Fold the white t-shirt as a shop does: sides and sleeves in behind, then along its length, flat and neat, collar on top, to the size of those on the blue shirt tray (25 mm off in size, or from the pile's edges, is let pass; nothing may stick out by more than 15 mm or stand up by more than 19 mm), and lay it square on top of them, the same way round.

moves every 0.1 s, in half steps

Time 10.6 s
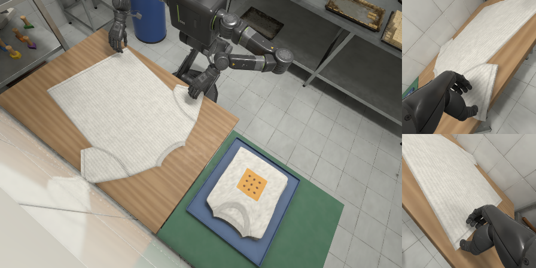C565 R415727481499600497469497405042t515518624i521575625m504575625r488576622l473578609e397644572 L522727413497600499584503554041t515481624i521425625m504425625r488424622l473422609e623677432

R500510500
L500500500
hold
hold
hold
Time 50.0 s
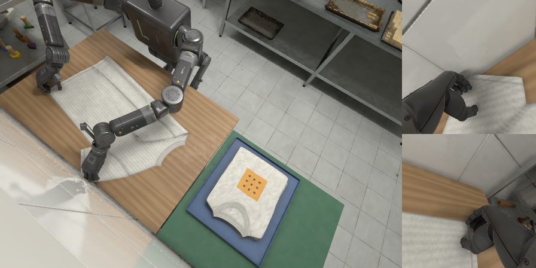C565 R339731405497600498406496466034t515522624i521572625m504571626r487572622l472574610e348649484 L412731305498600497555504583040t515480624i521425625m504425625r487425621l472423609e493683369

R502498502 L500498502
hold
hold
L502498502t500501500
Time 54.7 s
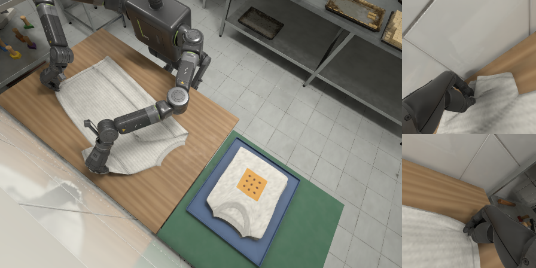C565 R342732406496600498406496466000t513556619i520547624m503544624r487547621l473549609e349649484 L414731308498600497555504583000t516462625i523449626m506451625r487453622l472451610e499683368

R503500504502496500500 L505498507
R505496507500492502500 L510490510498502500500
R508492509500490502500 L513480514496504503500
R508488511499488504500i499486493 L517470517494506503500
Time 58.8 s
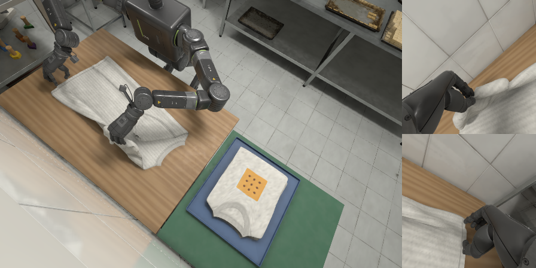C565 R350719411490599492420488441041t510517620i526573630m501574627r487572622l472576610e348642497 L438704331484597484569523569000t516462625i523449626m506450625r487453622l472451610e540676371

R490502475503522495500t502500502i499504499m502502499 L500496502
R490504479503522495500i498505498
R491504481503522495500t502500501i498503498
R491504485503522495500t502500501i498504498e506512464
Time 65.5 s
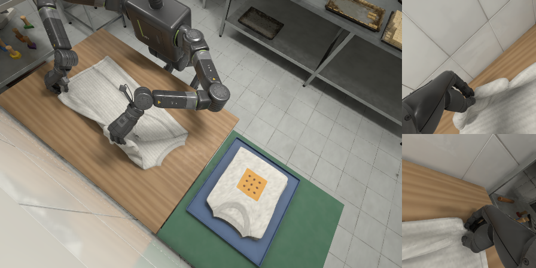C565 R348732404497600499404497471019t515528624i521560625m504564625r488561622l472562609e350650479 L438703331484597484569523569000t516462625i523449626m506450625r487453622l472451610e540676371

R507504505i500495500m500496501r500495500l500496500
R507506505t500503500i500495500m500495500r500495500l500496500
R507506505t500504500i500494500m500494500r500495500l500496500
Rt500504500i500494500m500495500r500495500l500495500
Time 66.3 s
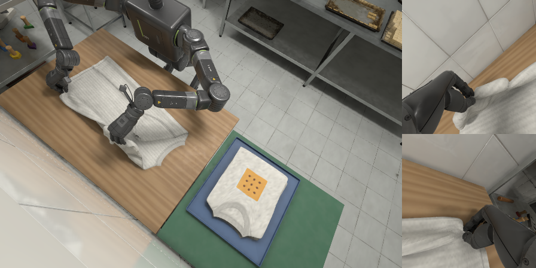C565 R350732404497600499404497471002t514535624i521550625m504553625r487549622l472552609e350649479 L438703331484597484569523569000t516462625i523449626m506450625r487453622l472451610e540676371

Rt501501500m500495500
Rt501507498m500498499
Rt502515495i499493497m500497498
Rt503523492i498489496m500496497
Rt503524491i498488495m500495497
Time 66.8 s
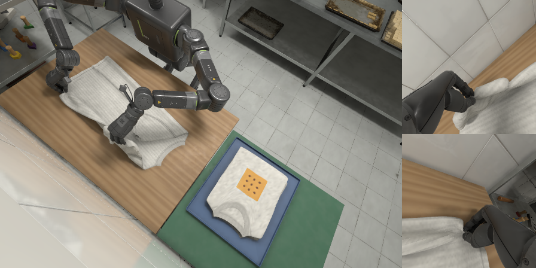C565 R350732404497600499404497471000t514536625i521550626m504550625r488547622l472549609e350649479 L438703331484597484569523569000t516462625i523449626m506450625r487453622l472451610e540676371

hold
hold
Re491518504
hold
hold
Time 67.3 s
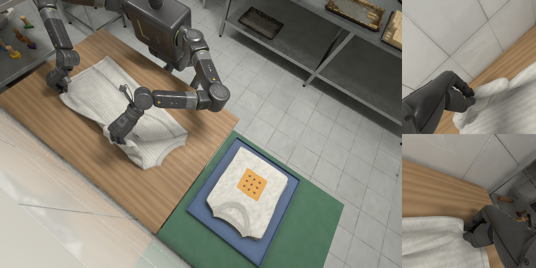C565 R350732404497600499404497471000t514537625i520550625m504550625r488547622l472549609e349651479 L438703331484597484569523569000t516462625i523449626m506450625r487453622l472451610e540676371

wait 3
R499502506500498502500 L500494502
R499500508500494502500 L500490502
R502494510501488504500 L503490504
R504490513499486504500
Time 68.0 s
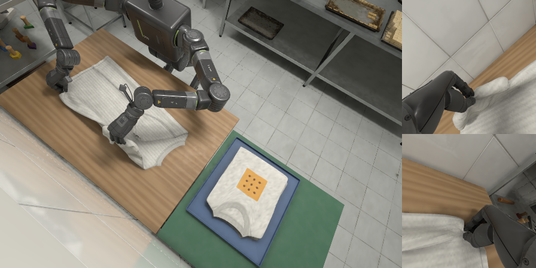C565 R350731404496600499405496468000t514537625i520550626m504550625r488547622l472549609e349651481 L438702331484597484569523569000t516462625i523449626m506450625r487453622l472451610e540676371

R507482515497482505500 L503498508498502500500
R507476517497480505500 L505498507
R509474517497478505500 L508500509498502502500
R509476519499478504500 L510500510
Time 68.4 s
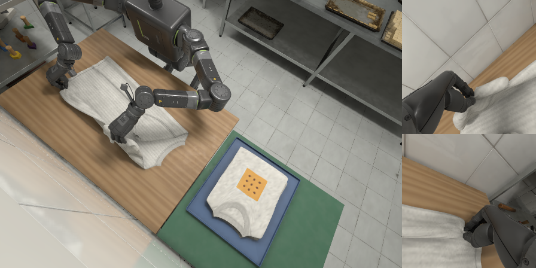C565 R351728407493600496411492456000t514537625i520550626m504550625r488547622l472549609e348649486 L439702332483597483570524568000t516462625i523449626m506450625r487453622l472451610e541676371

R512474520497478505500 L512504512498502502500
R512474520497480505500 L513504514
R512474522497480505500 L515506516498504502500
R514476522497478505500 L518506519498504502500
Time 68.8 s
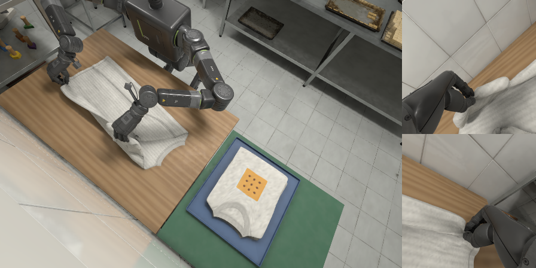C565 R353723411490599493418488444000t514537625i520550626m504550625r488547622l472549609e346647494 L442704335482597482570525567000t516462625i523449626m506450625r487453622l472451610e545677373

R514480524497478505500 L520510519498504502500
R514482524497478505500 L520512521498504502500
R514490524497480505500 L520516523496504503500
R514498522497480505500 L522518522496504503500
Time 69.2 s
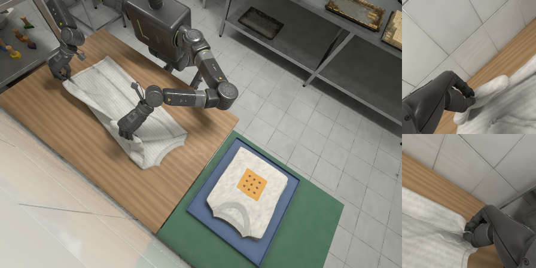C565 R356720415488599490428484433000t514537625i520550626m504550625r488547622l472549609e345646502 L445706338479596481571528564000t516462625i523449626m506450625r487453622l472451610e550678375

R514506522496478503500 L525522524496504503500
R514510524496478503500 L527524526497506505500
R512514524494478503500 L527526528497506505500
R512516522494480503500 L527528528497506505500
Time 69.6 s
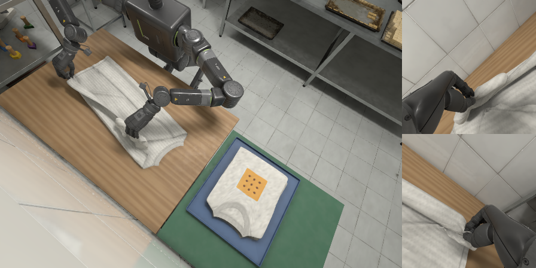C565 R359722419488598485438481424000t514537625i520550626m504550625r488547622l472549609e343649509 L450711343476595480573531561000t516462625i523449626m506450625r487453622l472451610e557680380

R510518521496482503500 L527530526496506503500
R509516517496484503500 L525528524496506503500
R508512513496486503500 L520522519498504502500
R506508509498490500500 L513514514498504502500
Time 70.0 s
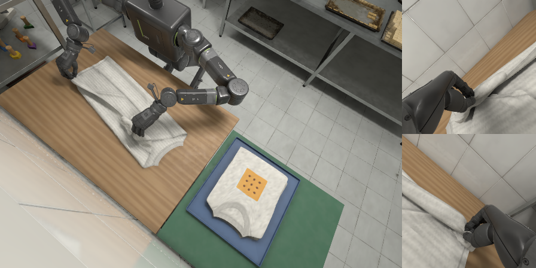C565 R360725421488597481448477418000t514537625i520550626m504550625r488547622l472549609e342653515 L454717347473594479574534558000t516462625i523449626m506450625r487453622l472451610e564681384

R503504508 L507506507
R501500504500498500500
hold
hold
hold
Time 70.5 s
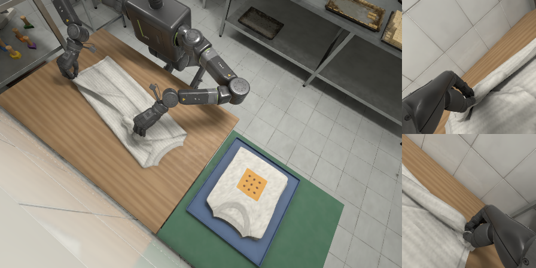C565 R361726422488597481450477416000t514537625i520550626m504550625r488547622l472549609e342654516 L455718348473594479575535557000t516462625i523449626m506450625r487453622l472451610e565681385

hold
R503498504498496500500 L503504506500502502500
R503500504498494500500 L508510511499502504500
R505504505498490502500 L513516516497504505500
R507506505496488503500 L515518516497504505500
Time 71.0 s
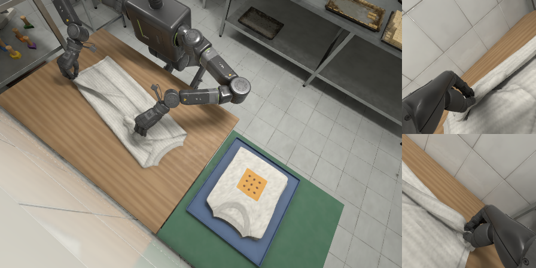C565 R361726422489597479453477415000t514537625i520550626m504550625r488547622l472549609e342655517 L456720349471593478575537556000t516462625i523449626m506450625r487453622l472451610e567681387

R507506507496488503500 L515522518497506505500
R507506507496488501500 L515522518497506505500
R507506505496488501500 L515522518497506505500
R507506505496488501500 L513520518497506505500
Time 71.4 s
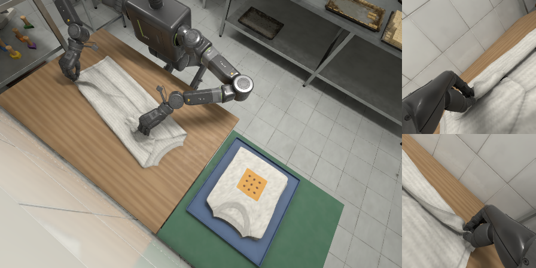C565 R363728423489596476461474412000t514537625i520550626m504550625r488547622l472549609e342657521 L459724352467592478576540552000t516462625i523449626m506450625r487453622l472451610e571681390

R507504503498488502500 L511518518497506505500
R505504503498490502500 L511514514
L508508509
hold
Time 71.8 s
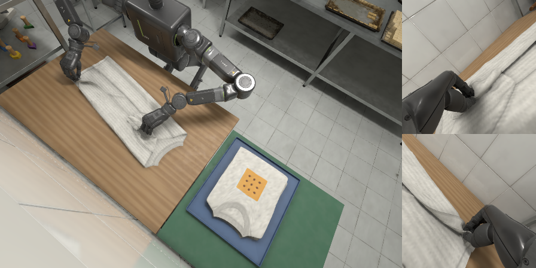C565 R364729423490596474467472410000t514537625i520550626m504550625r488547622l472549609e342659522 L461727355464591477576542549000t516462625i523449626m506450625r487453622l472451610e573681392

hold
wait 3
L500498498
hold
hold
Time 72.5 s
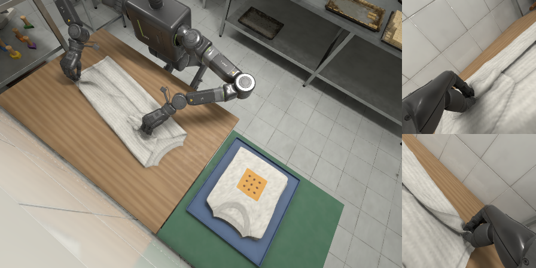C565 R364729423490596474467472410000t514537625i520550626m504550625r488547622l472549609e342659522 L461728355465591477576542549000t516462625i523449626m506450625r487453622l472451610e573681392

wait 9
R500498502
R501498504502500498500t503516494i500493497m500499499r499504500l499504501 L500498502502500498500t502474487i497515493m498505496r500496501l499496500
R503498504504500497500t501500498i501508500m500511500r499516501l498512502 L503496504503500495500t500495497i498498499m498491500r499483502l498488501
R501498506506500497500t501484500i501522500m500519500r499526500l499523501 L503496504505500493500t499517500i498480500m498480500r500474500l499476501
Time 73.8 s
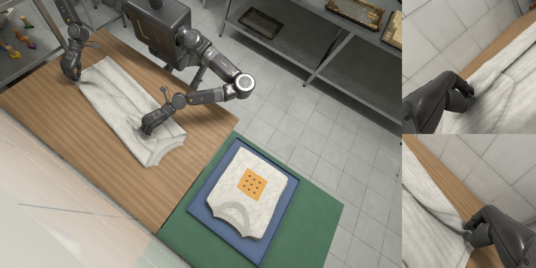C565 R364729424491597476466474409002t515538623i520554626m504556625r487557622l470557611e342658523 L461727355466592479577540550000t516460623i523446626m504446625r487443623l471443610e573681392

R501498506508500497500t501479500i501521500m501522500r500520500l501523499 L505496503506502491500t499523501i499478500m500476501r500476499l501476500
R501496506509500496500t500481501i500517499r501509499e502494498 L505498503506502489500t499523501i498482499m500482500
R503496506509500496500t500491500i500509500m500509500r501507499l502509499 L505496503506500489500t500511500i499490499
R503496508509500496500t500498500m500503500 L505496505508500488500t500503500l501497499
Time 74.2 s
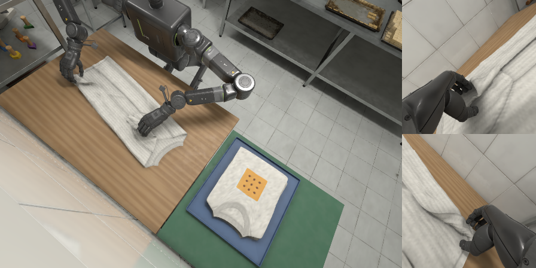C565 R364728425493598482466480408043t515517624i521575625m504576625r487574621l472578609e342657522 L462727355473595483580532551043t515483624i521425625m504424625r487424622l472423610e572681391

R503498506509500496500i500502500 L505494505508500488500i500498500
R501496506509500496500 L505494505508500488500t500499500
R501496504509500496500 L505494503508500486500
R501494504509500496500 L505494503506500487500
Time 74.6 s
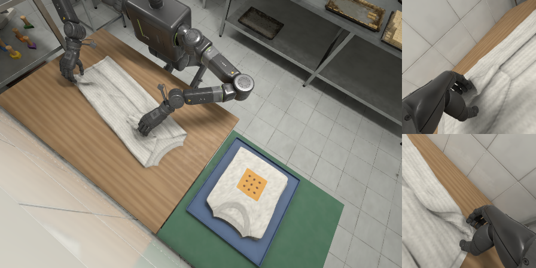C565 R365728426496599487465486407044t515517624i521576625m504576625r487577621l473579609e343654521 L463727356480597488582524553044t515483625i521424625m504424625r487423622l473421609e570680390

R503494504509500496500 L505494505506500489500
R503492506509502496500 L505492505508498488500
R503488506509506496500 L505486505508496488500
R501480504508508497500 L505478505508494488500
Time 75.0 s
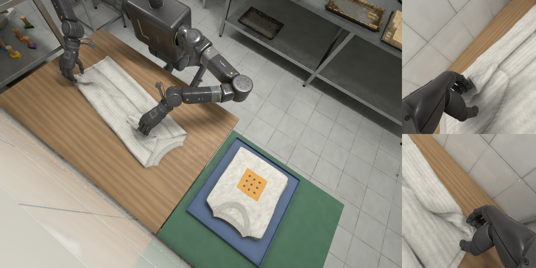C565 R365727427498600494463494407044t515518624i521576625m504576625r487577621l473579609e344650519 L465725357489599493582513555044t515483625i521424625m504424625r487423622l473421609e568680388

R501476504508508497500 L505472503508494488500
R501472504508510497500 L505470503508492488500
R500472502508512497500 L500470502506492489500
R498470498508514497500 L498470500506492491500e481488483
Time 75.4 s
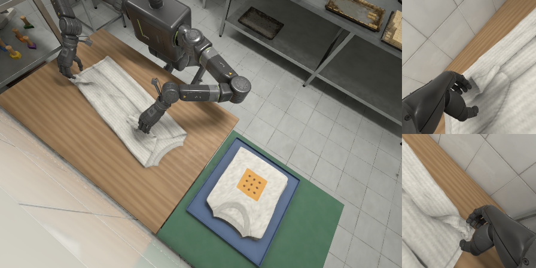C565 R365722427501600499456500410044t515518624i521576625m504576625r487577621l473579609e345646518 L465720358497600498580504560044t515483625i521424625m504424625r487423622l473421609e565679385

R495472497507518495500 L491470497508492490500
R495472493507520495500 L485470495508492490500
R492470489509522494500 L476468492506492491500
R489468486509524494500 L472468489506492491500
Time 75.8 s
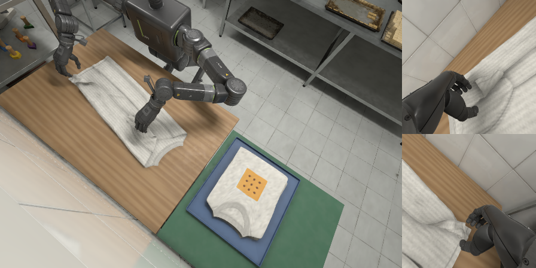C565 R364716426505600505444507417044t515518624i521576625m504576625r487577621l473579609e347641514 L462714356503600503577496564044t515483625i521424625m504424625r487423622l473421609e559677380

R487468484507524495500 L467466486506490491500
R485470482507522495500 L463466484507490493500
R485472482506518497500 L463468486505492493500
R487476484506516497500 L467472488505494495500
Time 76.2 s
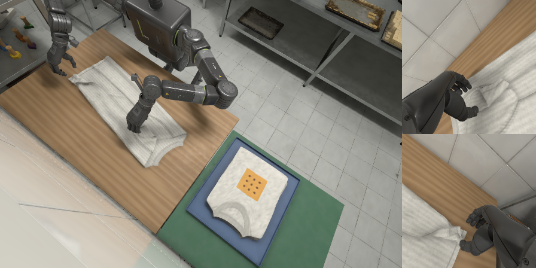C565 R361711422509599508434512426044t515518624i521576625m504576625r487577621l473579609e350636509 L456709353508599508572489568044t515483625i521424625m504424625r487423622l473421609e548675374

R492480489504512497500 L474478490503496495500
R495484493502508498500 L483484493502496498500
R497490496502504500500 L489490498502498498500
hold
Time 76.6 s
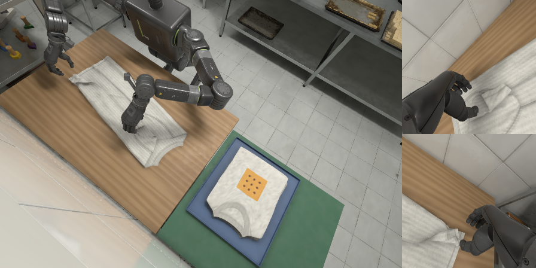C565 R360709420510599510430514430044t515518624i521576625m504576625r487577621l473579609e351634507 L452706352510599510571486569044t515483625i521424625m504424625r487423622l473421609e542673372

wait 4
L502500502
hold
hold
hold
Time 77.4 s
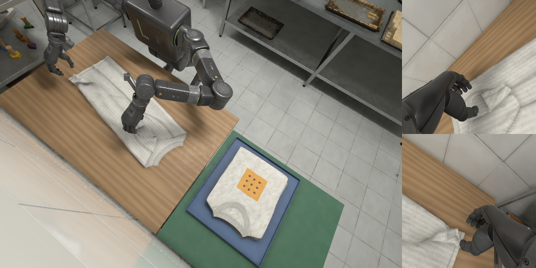C565 R360709420510599510430514430044t515518624i521576625m504576625r487577621l473579609e351634506 L452706352510599510571486569044t515483625i521424625m504424625r487423622l473421609e542673372

B499501499
B491505491
B479511479
B469517469
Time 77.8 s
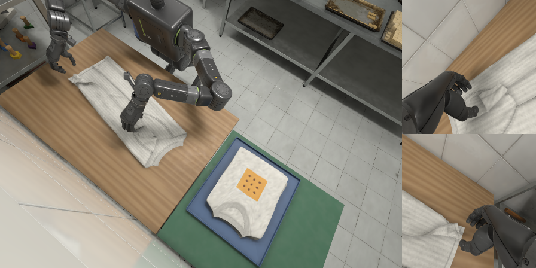C565 R362709427511599510427515433044t515518624i521576625m504576625r487577621l473579609e355634512 L451707355510599510573486566044t515483625i521424625m504424625r487423622l473421609e542673372

B468518469
B477513478
R497504494500500500500
hold
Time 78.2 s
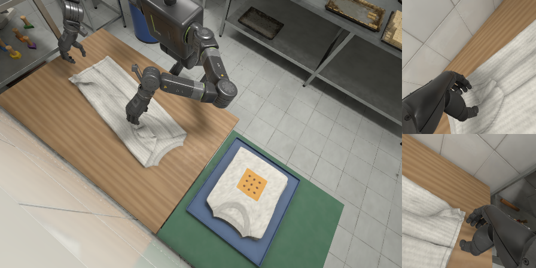C565 R369708439510599508424513437044t515518624i521576625m504576625r487577621l473579609e367634525 L455706362510599509577487563044t515483625i521424625m504424625r487423622l473421609e544673373

hold
hold
hold
hold
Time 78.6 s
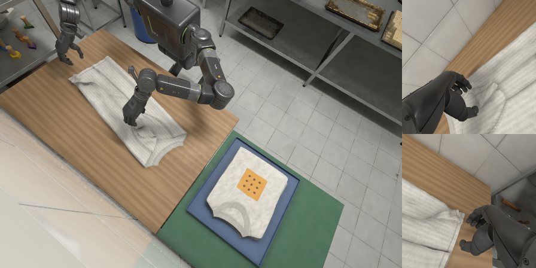C565 R367709438511599509424514437044t515518624i521576625m504576625r487577621l473579609e366634524 L453706361511599509577486563044t515483625i521424625m504424625r487423622l473421609e544673372

hold
hold
R498500500
hold
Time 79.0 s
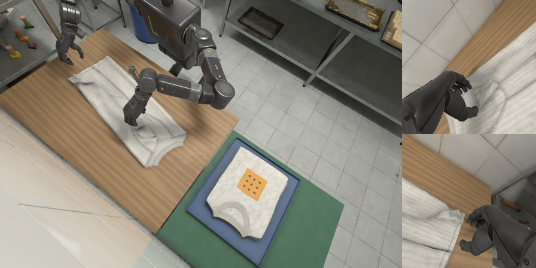C565 R367709437511599509424514437044t515518624i521576625m504576625r487577621l473579609e366634524 L453706361511599509577486563044t515483625i521424625m504424625r487423622l473421609e544673373

hold
R504498497500494500500t500495500i500504500m500505500r500505500l500504500 L500496500t500504500i500496500m500495500r500495500l500495500
R502498489502488500500t500490500i500510500m500510500r500510500l500510500 L497498496502498498500t500510500i500490500m500490500r500490500l500490500
R505500481504478497500t500485500i500515500m500515500r500515500l501511499 L492500491503498495500t500515500i500485500m500485500r500485500l500489499
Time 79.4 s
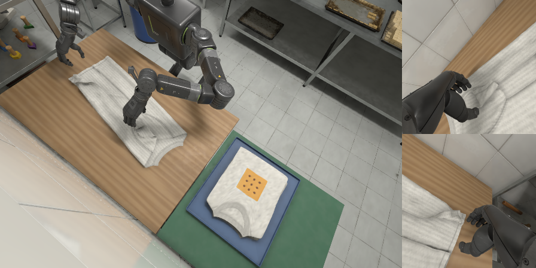C565 R368709436511599510427515433057t515511624i521583625m504583625r487584621l472587610e366634524 L453706360511599510576485563057t515489625i521417625m504417625r487416622l473413609e543673372

R506498475506472497500t500483500i500517500m500517500r500515500l501511497 L490500490505496495500t500518500i500484500m500483500r500484500l500489497
R507498470508464497500t500485501i500514501m500517500r500516500l500510496 L490500488505496495500t500518499i500486500m500483500r500483500l500488495
R507498468508460497500t500485499i500514499m500515500r500514500l499514493 L490500488505496495500t500515498i500486499m500485500r501485499l500488495
R509500468508458497500 L490502488505496493500
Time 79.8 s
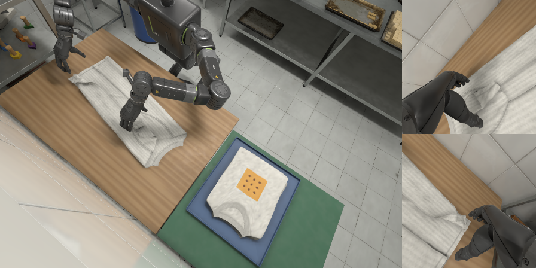C565 R369709430510598518446520418096t515491624i521603625m504604626r487604622l473599605e366635519 L451707358515598514574480564096t515510623i521396625m504396626r487396622l473399604e539673371

R507498472508458497500r500505500 L490502490505494493500l499496498
R508498474508458497500 L490504492505494493500r500499500l499498499
R506500479507458495500l499504498 L492504491505494493500
R505500483507458495500 L495506493505496493500l500498499
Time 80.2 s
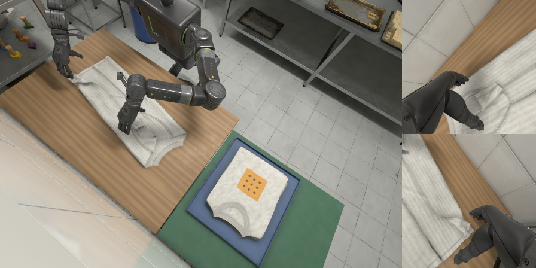C565 R370709426507596526471526408096t515488623i521605624m504606625r487607622l473602603e364638513 L449708356519596518570474566096t515512623i521395624m504394625r488393621l472396603e535673371

R504500489508460497500 L497506494505496493500
R503500493506466497500 L498508498505496495500
R504502497504474497500 L500508500503496495500
R502508502 L500512502
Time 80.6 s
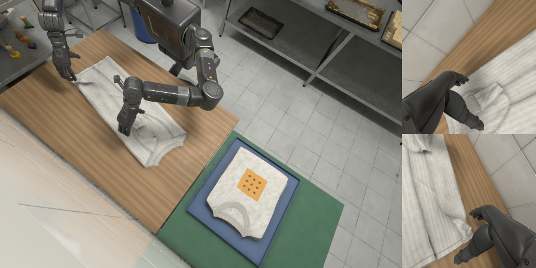C565 R370710424503595530491530405096t515488623i521605624m504606625r487607622l472604602e363641510 L449710355522595522568469567096t515512623i521395624m504394625r488393621l472395602e532673370

R500512502502494500500 L500516502
R501520504 L502524502
R501524504 L502528502
R503530504 L502532502
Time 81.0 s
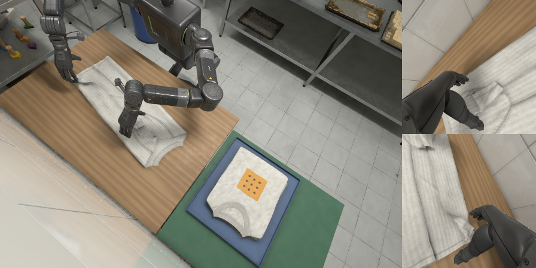C565 R370714425502595531493531405096t515488623i521605624m504606625r487607622l472605602e363643509 L449715355522595522567469567096t515512623i521395624m504394625r488393621l472395602e532675370

R501534504 L503532504
R501536504 L505532503
R501530504e493518497 L505530503
R503522504 L505524503e506506501
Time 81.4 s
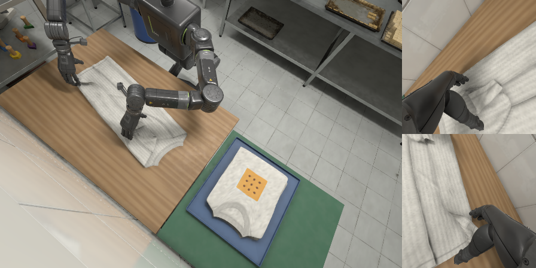C565 R370721425502595531493531405096t515488623i521605624m504606625r487607622l472605602e362645508 L449722355522595522567469567096t515512623i521395624m504394625r488393621l472395602e533678370

R501516504 L503516504
R501506504
L501502504
hold
hold
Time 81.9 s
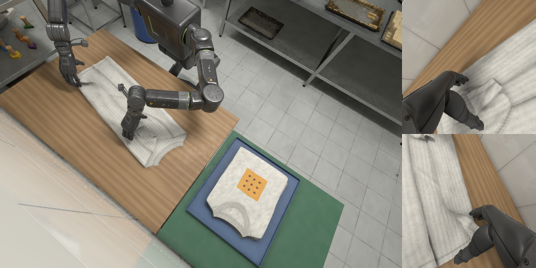C565 R370723425502595531493531405096t515488623i521605624m504606625r487607622l472605602e361647508 L450723356522595522567469567096t515512623i521395624m504394625r488393621l472395602e534678370

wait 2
R501500504 L505498503
R501500508 L507498507
R502502512 L512500510
R501502516 L515500514
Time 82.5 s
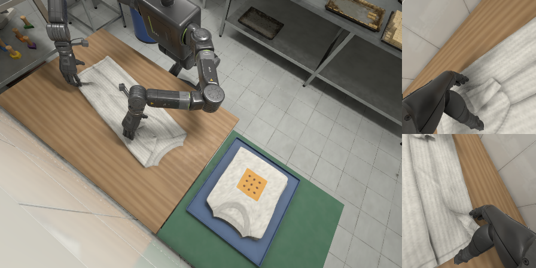C565 R370723426502595531493531405096t515488623i521605624m504606625r487607622l472605602e361647509 L450723356522595522567469567096t515512623i521395624m504394625r488393621l472395602e535678371

R502504520 L521500517
R502504524 L524500522
R501504526 L527500524
R501502526 L529500525
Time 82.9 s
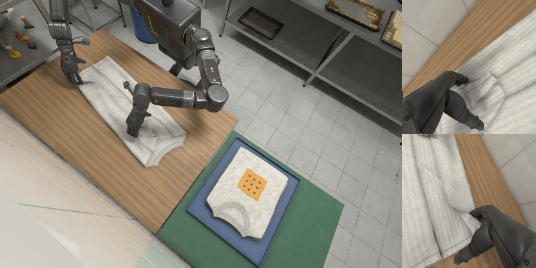C565 R370724430502595531493531405096t515488623i521605624m504606625r487607622l472605602e361647513 L454724359522595521567469567096t515512623i521395624m504393625r488393621l472395602e540679371

R501502526 L529500525
R503502526 L529498525
R503502528 L531498525
R503500528 L533498527m500501500
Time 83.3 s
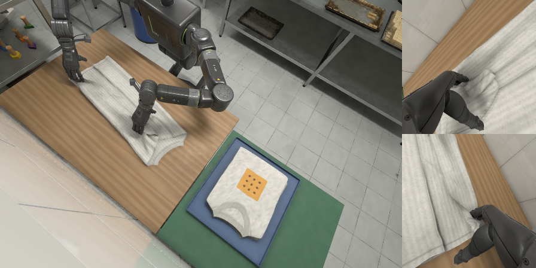C565 R371725435502595531493531405096t515488623i521606624m504606625r487607622l472605602e360647517 L460724365522595521568470567096t515512623i521395624m504393625r488393621l472395602e545679373

R501500528 L533500527
R501500528 L533498527
R501500528 L533498527
R503498528 L533498527
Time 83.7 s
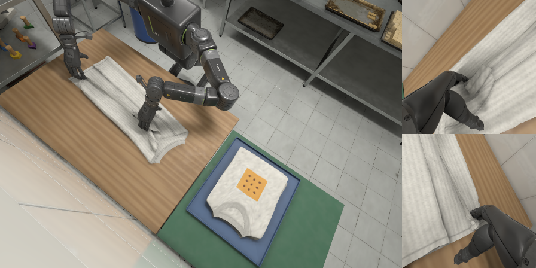C565 R371725440502595531493531405096t515488623i521606624m504606625r487607622l472605602e360648523 L467724369522595521568470567096t515512623i521395624m504393625r488393621l472395602e552679375

R503498526500502500500 L533500527
R502500524 L533500525
R502500524 L531500525
R502500524 L531498525m499501500
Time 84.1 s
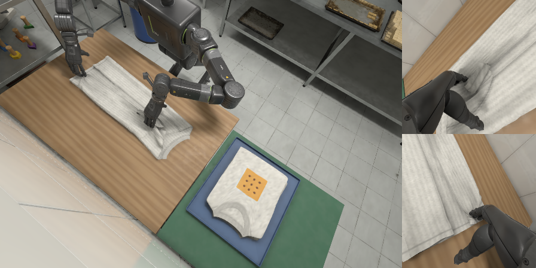C565 R371725445503595531492531405096t515488623i521606624m504606625r487607622l472605602e360648527 L473724374522595521568470567096t515512623i521395624m504393625r488393621l472395602e558679378

R502498524 L533498525
R502500524 L533498527
R502498524e498512525 L533500525m500502500
R500498522 L533500525
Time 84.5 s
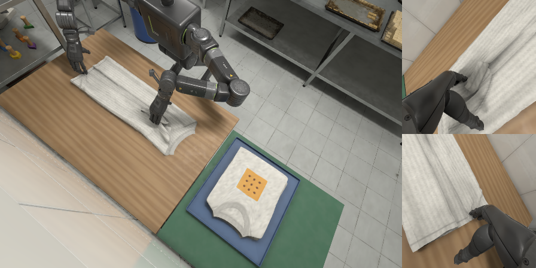C565 R371726449503595531492531405096t515488623i521606624m504606625r487607622l472605602e360649532 L479724379522595521568470567096t515512623i521395624m503393625r488393621l472395602e564678381

R502498522 L533500525
R502500522 L533500525m500501501
R502500522 L530500523
R502498520 L530500521m500500501
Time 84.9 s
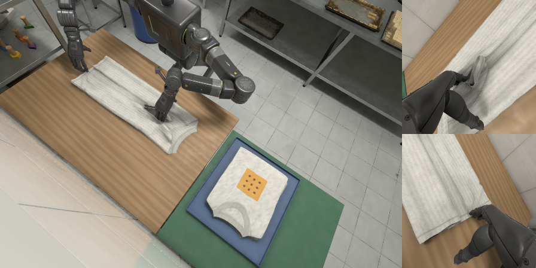C565 R371726453503595531492531405096t515488623i521606624m504606625r487607622l472605602e360651536 L484725383522595521567469567096t515512623i521395624m504395625r488393621l472395602e570678385

R501498516 L526498520m500499500
R500498514 L523498516500502500500
R502498510 L516498511
R501498508 L512500508
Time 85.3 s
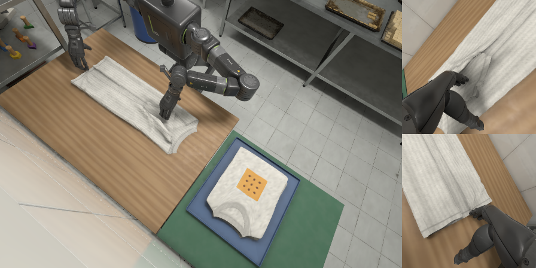C565 R371726456503595531492531405096t515488623i521606624m504606625r487607622l472605602e360652539 L489725386522595521568469567096t515512623i521395624m504394626r488393621l472395602e575677388

hold
L502498502
hold
hold
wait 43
